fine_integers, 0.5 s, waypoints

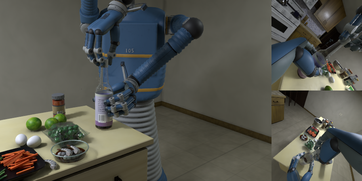R 763 -25 307, 1 0 -100, 78 -63 1, 22, tips 22 51 197, 38 98 199, 7 100 200, -22 93 194. L 773 -33 125, 69 -70 -18, -71 -70 0, 67, tips 27 -25 198, 37 -117 199, 7 -120 200, -22 -121 194. Camera 1937 237 489, -96 -11 -25, -11 99 0
76270,-2485,30732,28298,13496,56,2194,2153,5072,19723,3776,9753,19905,681,9959,20022,-2169,9329,19391,77267,-3342,12521,19344,-8100,16044,6740,2737,-2512,19792,3701,-11682,19950,694,-12002,20003,-2231,-12071,19401

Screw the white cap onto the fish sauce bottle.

76257,-2487,30848,28406,13312,28,4116,2348,4008,19742,3737,10959,19921,663,11070,19955,-2170,10809,19388,77270,-3385,12452,19435,-8013,16135,8727,2694,-1482,19799,3706,-13091,19955,681,-13200,20013,-2233,-13259,19407
